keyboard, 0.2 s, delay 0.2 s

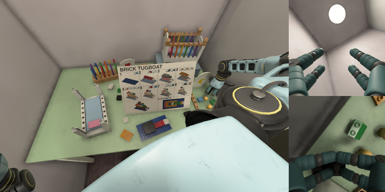R 456 624 430, 8 99 -7, -68 0 -73, 0, tips 19 -7 104, 19 5 102, -19 14 109, -19 -14 109. L -315 169 9, 15 -95 27, 81 27 52, 46, tips 19 31 131, 19 -31 131, -19 -31 131, -19 31 131. Base. Head -34 57. Camera 659, 0 84 54, 100 0 0

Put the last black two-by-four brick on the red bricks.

R> z2 thumb 0 -7 4 index 0 9 6 middle 0 8 8 ring 0 -8 8
